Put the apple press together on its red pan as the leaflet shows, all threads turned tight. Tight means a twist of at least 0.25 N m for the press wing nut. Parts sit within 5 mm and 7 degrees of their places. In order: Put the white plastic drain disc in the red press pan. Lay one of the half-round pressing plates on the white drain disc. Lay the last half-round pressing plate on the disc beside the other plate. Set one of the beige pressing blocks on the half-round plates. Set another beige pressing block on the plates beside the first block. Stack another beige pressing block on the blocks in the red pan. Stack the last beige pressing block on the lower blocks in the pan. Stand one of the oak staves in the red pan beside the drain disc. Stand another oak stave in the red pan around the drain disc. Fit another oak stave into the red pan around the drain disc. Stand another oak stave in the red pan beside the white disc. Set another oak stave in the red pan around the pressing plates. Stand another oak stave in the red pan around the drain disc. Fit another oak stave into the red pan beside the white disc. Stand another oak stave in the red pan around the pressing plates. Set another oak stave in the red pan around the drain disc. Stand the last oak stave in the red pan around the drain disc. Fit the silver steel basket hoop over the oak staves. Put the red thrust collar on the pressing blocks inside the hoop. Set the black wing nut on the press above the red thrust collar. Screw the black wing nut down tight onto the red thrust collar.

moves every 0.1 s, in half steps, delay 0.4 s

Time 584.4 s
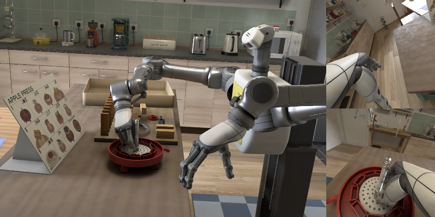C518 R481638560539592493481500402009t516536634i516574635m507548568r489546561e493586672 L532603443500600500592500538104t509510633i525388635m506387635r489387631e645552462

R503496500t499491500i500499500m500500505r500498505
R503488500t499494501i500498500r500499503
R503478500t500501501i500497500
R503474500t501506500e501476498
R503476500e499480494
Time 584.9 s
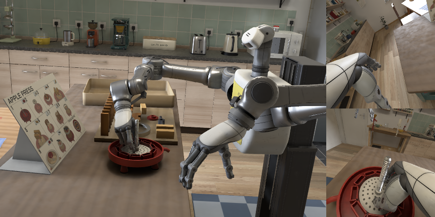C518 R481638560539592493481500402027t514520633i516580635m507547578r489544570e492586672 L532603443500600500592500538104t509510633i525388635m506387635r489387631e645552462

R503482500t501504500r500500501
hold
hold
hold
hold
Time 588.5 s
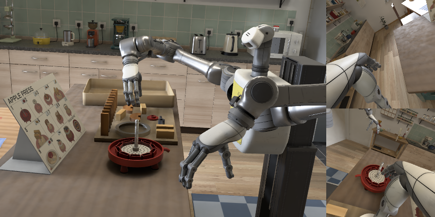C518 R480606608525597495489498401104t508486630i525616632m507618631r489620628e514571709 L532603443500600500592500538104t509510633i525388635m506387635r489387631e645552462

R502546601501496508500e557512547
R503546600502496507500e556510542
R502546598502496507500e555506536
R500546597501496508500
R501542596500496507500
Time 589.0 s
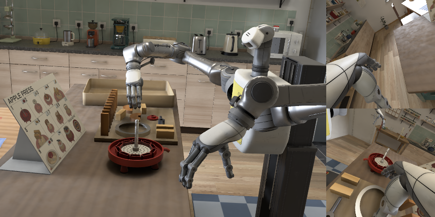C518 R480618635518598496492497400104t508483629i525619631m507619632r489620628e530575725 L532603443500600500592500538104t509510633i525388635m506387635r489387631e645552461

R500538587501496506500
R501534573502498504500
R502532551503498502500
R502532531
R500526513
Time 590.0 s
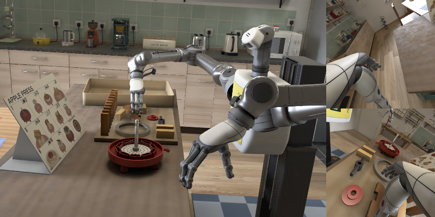C518 R479636668511599497496497400104t508483629i525619631m507620632r489620628e548578735 L532603443500600500592500538104t509510633i525388635m506387635r489387631e645552461

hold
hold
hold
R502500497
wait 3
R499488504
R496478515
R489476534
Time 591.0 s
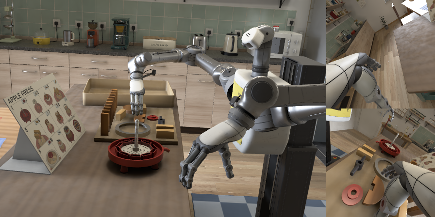C518 R479637668511599497497498400104t508483629i525619631m507620632r489620628e548578735 L532603443500600500592500538104t509510633i525388635m506387635r489387631e645552461

R481482556e497490498
R472490579500498500500
R467498592
R467506592500498500500
R470508587502498501500
R475510571
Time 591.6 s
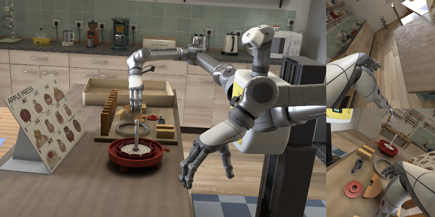C518 R476632677511599497497497400104t508483629i525619631m507620632r489620628e548577735 L532603443500600500592500538104t509510633i525388635m506387635r489387631e645552461

R482516551
R491520528
R497522510
R502514501
hold
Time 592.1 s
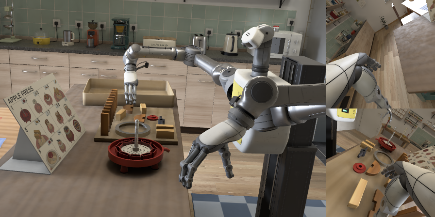C518 R468633699510599496498496400104t508483629i525619631m507620632r489620628e545580734 L532603443500600500592500538104t509510633i525388635m506387635r489387631e645552461

hold
hold
R502508497
R502516497
R502526497
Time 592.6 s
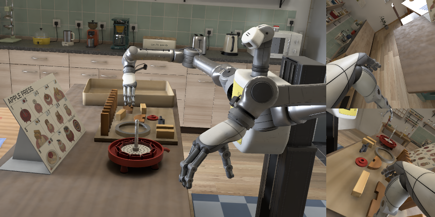C518 R467637702510599497498497400104t508483629i525619631m507620632r489620628e545582734 L532603443500600500592500538104t509510633i525388635m506387635r489387631e645552461

R501530498e488506496
R501532498
R501528498500500500500
R504524498
R504516498
hold
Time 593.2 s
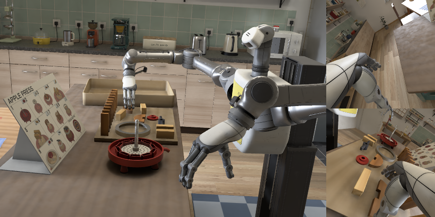C518 R467642701510599497498497400104t508483629i525619631m507620632r489620628e544583734 L532603443500600500592500538104t509510633i525388635m506387635r489387631e645552461

hold
R501500498
hold
Rt501507503i500493503m500492503
Rt501510504i500487504m500487502
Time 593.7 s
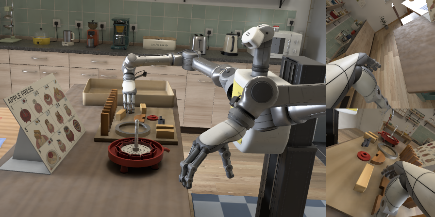C518 R467647701511599497498497400104t508483629i525619631m507620632r489620628e544585734 L532603443500600500592500538104t509510633i525388635m506387635r489387631e645552461

Rt501509503m500487502
Ri500493502m500487501
Rt500502500i500493501m500487500
Rt501504501i500493501
Rt501509502
Rt501510502i499497499
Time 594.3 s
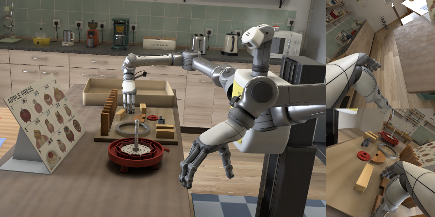C518 R467647701511599497498497400104t509488632i525607635m506610634r489620628e544585734 L532603443500600500592500538104t509510633i525388635m506387635r489387631e645552461

Ri498500499m501489501
Rt501506501i497503499m501487501
hold
hold
R502488497i501502501
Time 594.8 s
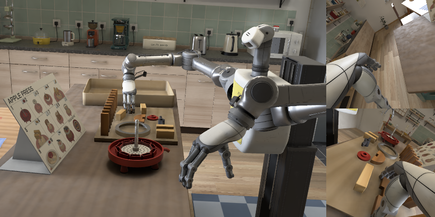C518 R467647702511599497498497400099t509490632i525601635m506610634r489620628e544585734 L532603443500600500592500538104t509510633i525388635m506387635r489387631e645552461

R502474497i502501501
R503454490500498500500i502502501
R504440478i501502500
R506438452501496498500i499502499
R508444426501496498500i498506498
R509452404500494497500e478482486
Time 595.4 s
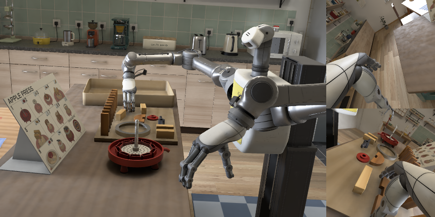C518 R467642701511599497499497400101t509490632i526603636m507610634r489620628e544583734 L532603443500600500592500538104t509510633i525388635m507387635r489387631e645552461

R511456394500494497500e475482484
R512460390500494497500
R512462387500494497500
R510464386498492499500
R510466386498492499500
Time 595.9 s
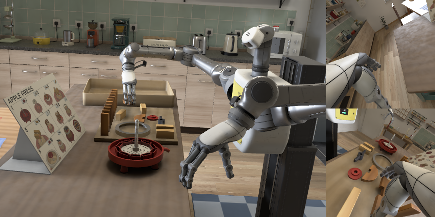C518 R469628682512599498503498400104t509489632i525610634m507610634r489620628e541578732 L532603443500600500592500538104t509510633i525388635m506387635r489387631e645552461

R512464387498494499500e447492464
R512464387500494497500e448484459
R512464387500494497500
R512464387500494497500
R511464388498494499500
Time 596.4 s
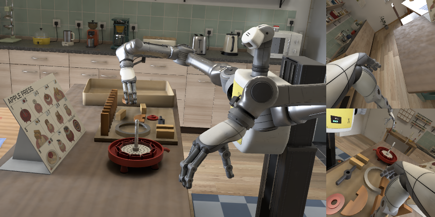C518 R471618653514599500509498400104t509489632i525610634m507609634r489620628e530577725 L532603443500600500592500538104t509510633i525388635m506387635r489387631e645552461

R511464388498494499500e440484436
R512466387498494499500e443484433
R513466388498494499500e442482424
R512464387498494499500e445480420
R512464387500494497500e449478415
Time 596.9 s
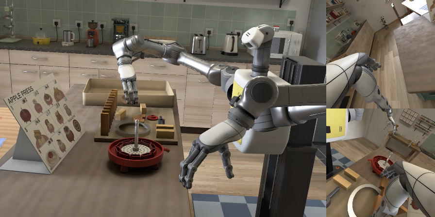C518 R473609625517599501515498401104t509489632i525610634m507609634r489620628e516574712 L532603443500600500592500538104t509510633i525388635m506387635r489387631e645552462

R512464387500494497500e452478410
R512466387498494499500e456478405
R512466387500494500500e461478399
R512470387500494500500e466478395
R511484394498494499500e473486403
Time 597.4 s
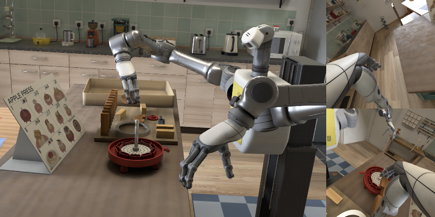C518 R476599596519598502520498402104t509489632i525610634m507609634r489620628e502569691 L532603443500600500592500538104t509510633i525388635m506387635r489387631e645552462

R510504403498494499500e476496408
R508532419500494500500e482512424
R507556433500496500500e484526441
R505564459e488532466
R504558478497498500500e490532483
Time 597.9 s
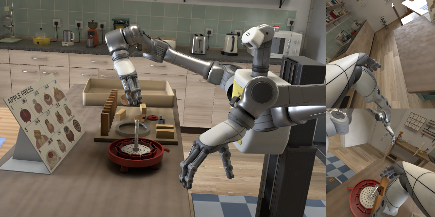C518 R478594568521598504526498403104t509489632i525610634m507609634r489620628e494565666 L532603442500600500592500538104t509510633i525388635m507387635r489387631e646552462

R503544492e495524496
R502532497e497516498
R502532501500500500500e499512502
R502540501e497518500
R502554501
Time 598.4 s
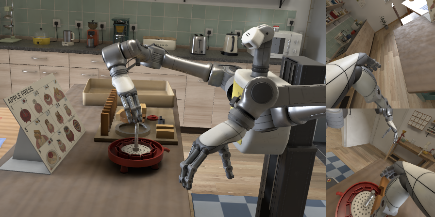C518 R479607557521598504529498404104t509489632i525610634m507609634r489620628e492571658 L532603443500600500592500538104t509510633i525388635m506387635r489387631e646552462

R502566501
R502570501
R503568500
R504554501
R503536500
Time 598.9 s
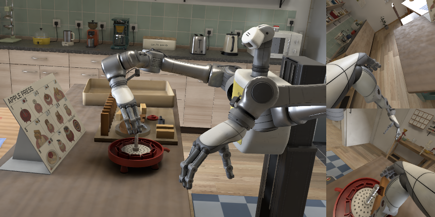C518 R479619557521598505529498404104t509489632i525610634m507609634r489620628e491578659 L532603443500600500592500538104t509510633i525388635m506387635r489387631e646552462

R503516500
R503506500e499494494
hold
hold
hold
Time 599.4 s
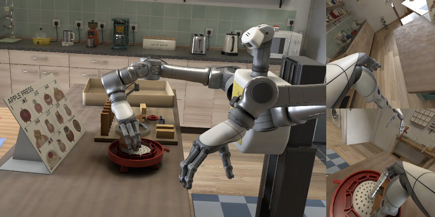C518 R479631557521598504529498404104t509489632i525610634m507609634r489620628e490585659 L532603443500600500592500538104t509510633i525388635m506387635r489387631e646552462

hold
R502500501
R500502503
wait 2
R503500500
hold
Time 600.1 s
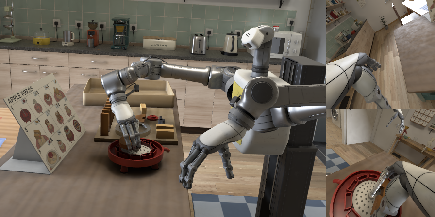C518 R479631557521598504529498404104t509489632i525610634m507609634r489620628e490584659 L532603443500600500592500538104t509510633i525388635m506387635r489387631e646552462

R506502499501500498500
R509504502502500494500
R510508503502502494500
R509512502501502496500
R504514501
R503514500
R502514501
R503516500
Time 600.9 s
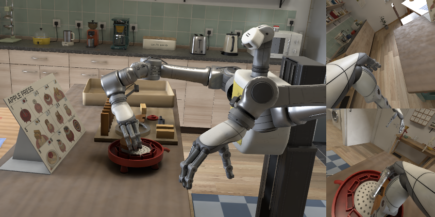C518 R480632558524597505528498404104t509489632i525610634m507609634r489620628e490585660 L532603442500600500592500538104t509510633i525388635m506387635r489387631e646552462

R503512500
hold
R502502501
hold
hold
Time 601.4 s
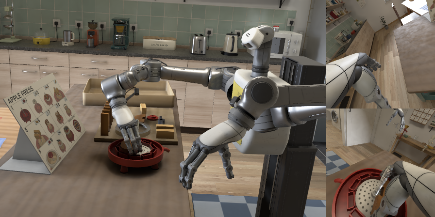C518 R480635558525597505528498404104t509489632i525610634m507609634r489620628e490587659 L532603443500600500592500538104t509510633i525388635m506387635r489387631e646552462

Rt500503501m500493501
Rt500499500m500499500
Ri500501500m500501500r500501500
Rt500500499r500501499
Rt500500499i500502500m500501500r500502499
Rt500499499m500501500r500502498
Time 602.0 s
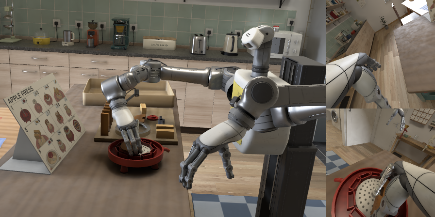C518 R480636558525597505528498404104t509488631i525610634m507609634r489620628e490587660 L532603443500600500592500538104t509510633i525388635m506387635r489387631e646552462

Rt499495498i500505499m500505500r500505496
Rt499494498i500507497m500508498r500504497
Rt500496498i500505497r500502499
Rt500500499i500501498r500499501
Rt500501500i500502498m499501499r500497502
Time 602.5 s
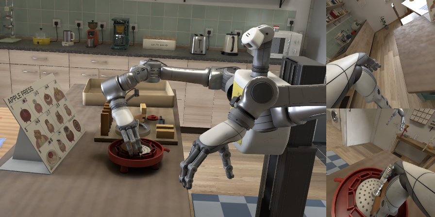C518 R480636558525597505528498404104t508486630i525613634m507612634r489623626e490587660 L532603443500600500592500538104t509510633i525388635m506387635r489387631e646552462

Rt500502502i500503498r500497502
Ri500504498r500497502
Rt500502501i500504497r500497502
R503496500r500497502
R503486500i501504497
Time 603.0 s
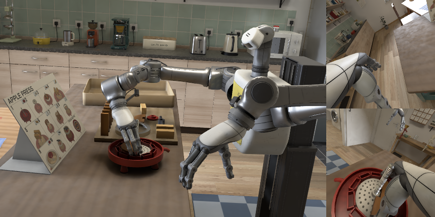C518 R480636558525597505528498404104t508482628i524614634m507619632r489624625e490587660 L532603443500600500592500538104t509510633i525388635m506387635r489387631e646552462

R503472500i501504497
R503456500i501504497
R502440501i500504497e500464493
R502426501500498500500i500504497e503450492
R504420505500496500500i500504497
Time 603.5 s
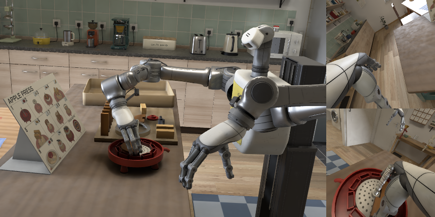C518 R480634558525597505528498404104t508484630i525614634m506619632r489620628e490586660 L532603443500600500592500538104t509510633i525388635m506387635r489387631e646552462

R505420516500494503500i500504497
R504430525500492503500i500504497
R505446531500492503500i500505497
R506466529499492502500i501505497
R504480525499494502500i501504497
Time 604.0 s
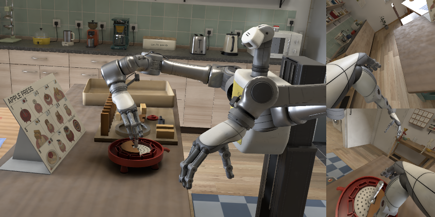C518 R480618558525597505529498404104t508484630i524614634m506619632r489620628e491577659 L532603443500600500592500538104t509510633i525388635m506387635r489387631e646552462

R504490515i501504497
Ri500504497
Ri500504497
Ri500504497
Ri500504497
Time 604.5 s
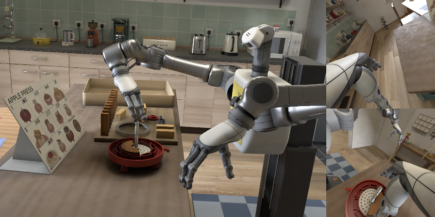C518 R481605566522597506536498407104t508484630i525614634m506619632r489620628e492572664 L532603443500600500592500538104t509510633i525388635m506387635r489387631e646552462

Rt500503501i501506497
Rt503525507i502518491m500507499r500502499
Rt510562505i503526485m500522495r498513495
Rt516590489i504535474m499533488r495524489
Rt518591466i503527477m499533484r494525486
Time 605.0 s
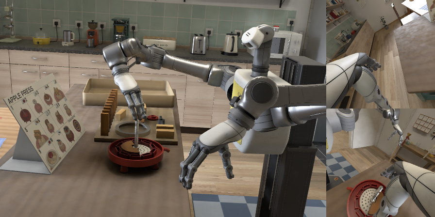C518 R481605566522597506536498407104t508484630i524614634m506619632r489620628e492572664 L532603443500600500592500538104t509510633i525388635m506387635r489387631e646552462

Rt513560466i502516485m499523485r495517488
Rr497510491
Rt502508492i499499501m499502498
Rt499494500i493476520m499475517r500493505
Rt496477499i489441531m499421520r502451521
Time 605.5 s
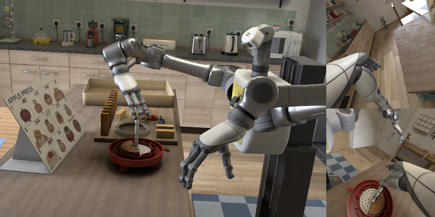C518 R481605566522597506536498407045t528596610i529651609m505662615r482649613e492572664 L532603443500600500592500538104t509510633i525388635m506387635r489387631e646552462

Rt494457491i492415523m501393482r506405501
Rt494455486i497428506m503419451r507408459
Rt497472484m502467453r505448448
hold
Rt500498495m500499493r501498491
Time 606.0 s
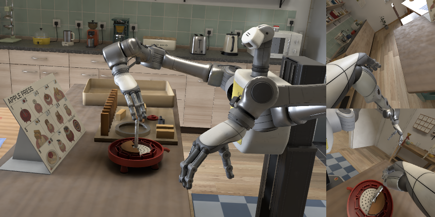C518 R481605566522597506536498407000t526579604i517597638m505580628r484595629e492572664 L532603443500600500592500538104t509510633i525388635m506387635r489387631e646552462

Ri500499500r500500494
R502498507502498501500t500500496r500501494
R504492515500496503500i500501500
R506488532499494502500i500499500e506488519
R508488550498492503500
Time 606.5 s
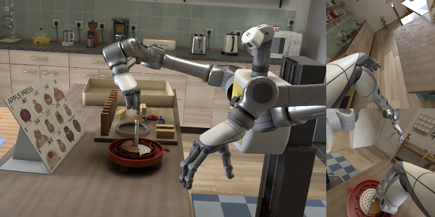C518 R481605566522597506536498407000t522548591i519552634m506547581r489543576e492572664 L532603443500600500592500538104t509510633i525388635m506387635r489387631e646552462

R509496569499488504500
R509510586498484506500
R510526597498482506500e521518573
R510538604498482506500e526522579
R511542606498480506500e528526576
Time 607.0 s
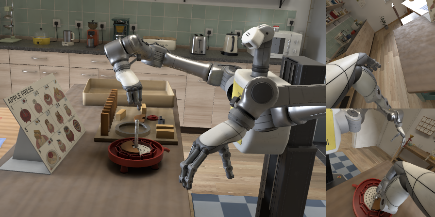C518 R482603576519598507541498409000t523548587i519552634m506547580r489544571e494571672 L532603443500600500592500538104t509510633i525388635m506387635r489387631e646552462

R510542607498480506500e534528578
R513544607498480506500e538528576
R511542606498480506500e540520570
R511544606498480506500
R511544606496480505500
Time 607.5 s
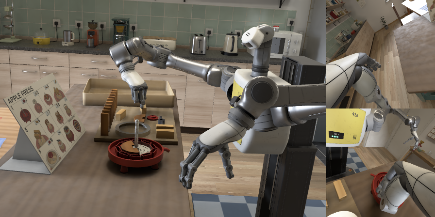C518 R484612602511599506556499417000t523548587i519552634m506547580r489544571e502577693 L532603443500600500592500538104t509510633i525388635m506387635r489387631e646552462

R510544607496480505500
R510542607496480505500
R511542603498480506500e552508551
R510542597498482506500e550504547 Le492498494
R509538586498484503500e544504538
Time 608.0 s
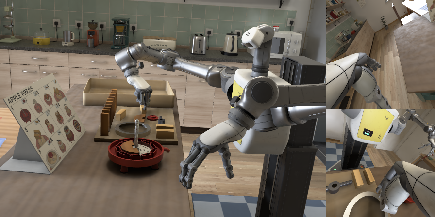C518 R486622630505600503569499428000t523548587i519552634m506547580r489544571e515584712 L532603443500600500592500538104t509510633i525388635m506387635r489387631e646552462

R506534572499490502500
R505532551500494500500
R504524525
R504518508502498501500
hold
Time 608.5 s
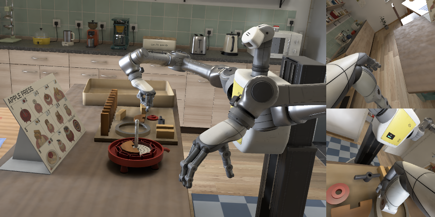C518 R488632654500600500579499438000t523548587i519552634m506547580r489544571e528586724 L532603443500600500592500538104t509510633i525388635m507387635r489387631e645552461

hold
R501500498
hold
hold
hold
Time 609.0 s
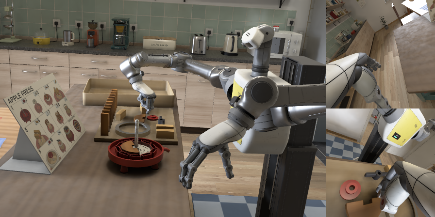C518 R488636657500600500580500439000t523548587i519552634m506547580r489544571e530587726 L532603443500600500592500538104t509510633i525388635m506387635r489387631e645552461

R502500497
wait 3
R502510497
R502518497
R501526498
R501532498
R502534497
R502532497
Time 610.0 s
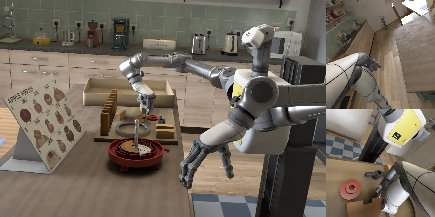C518 R488638657500600500580500439000t523548587i519552634m506547580r489544571e530588726 L532603443500600500592500538104t509510633i525388635m506387635r489387631e645552461

R503524500
R503518500
R499510502
R494504501
R493500502
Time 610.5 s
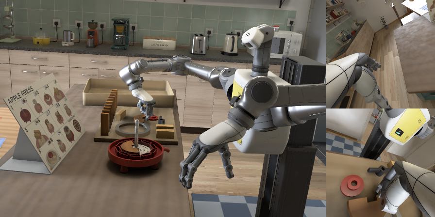C518 R488645657500600500580500439000t523548587i519552634m506547580r489544571e530592726 L532603443500600500592500538104t509510633i525388635m506387635r489387631e645552461

R493500502
R495500504
R495500504
R495500504
R493500502
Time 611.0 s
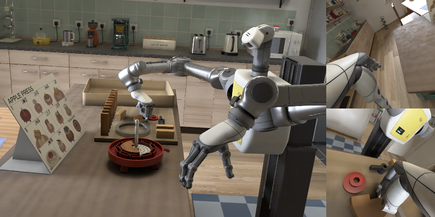C518 R486646658500600500580500439000t523548587i519552634m506547580r489544571e529593725 L532603443500600500592500538104t509510633i525388635m506387635r489387631e645552461

R492500504
R492500504
R495502504
R495502504
R495500504
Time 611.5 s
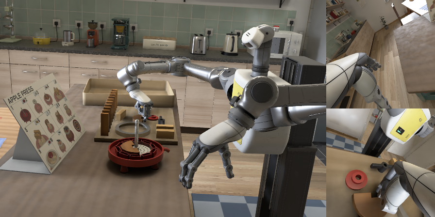C518 R484646659500600500580500439000t523548587i519552634m506547580r489544571e529593725 L532603443500600500592500538104t509510633i525388635m506387635r489387631e645552461

R493500502
R493500502
R492500504
R494500505
R495502504
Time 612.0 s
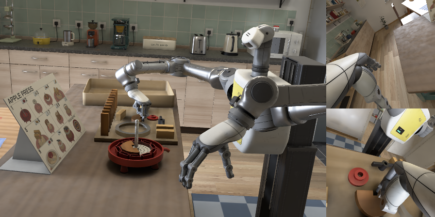C518 R482646661500600500580500439000t523548587i519552634m506547580r489544571e528593725 L532603443500600500592500538104t509510633i525388635m506387635r489387631e645552461

R495502504
R493500502
R493500502
R493500502
R495500504
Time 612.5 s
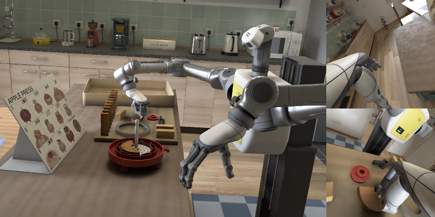C518 R480646662500600500580500439000t523548587i519552634m506547580r489544571e527594724 L532603443500600500592500538104t509510633i525388635m506387635r489387631e645552461

R495500504
hold
hold
R505502496
R506498495e497492498
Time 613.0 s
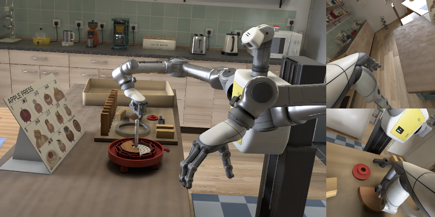C518 R478646663500600500580500439000t523548587i519552634m506547580r489544571e526594723 L532603443500600500592500538104t509510633i525388635m506387635r489387631e645552461

R506480495e496480499
R505462496
R504452498
R503454500
R501470498
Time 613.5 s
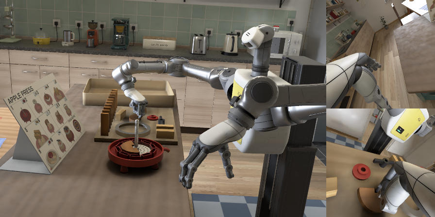C518 R478645663500600500580500439000t523548587i519552634m506547580r489544571e527592723 L532603443500600500592500538104t509510633i525388635m506387635r489387631e645552461

hold
R501500498
hold
hold
R503500500
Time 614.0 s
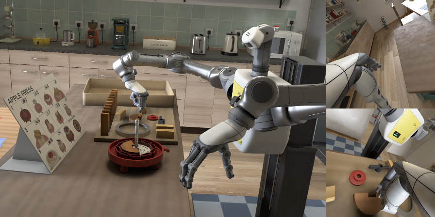C518 R478636663500600500580500439000t523548587i519552634m506547580r489544571e527588723 L532603443500600500592500538104t509510633i525388635m506387635r489387631e645552461

hold
R503500500
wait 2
R503508500
R504518498
R504528498
R502532497
R501532498
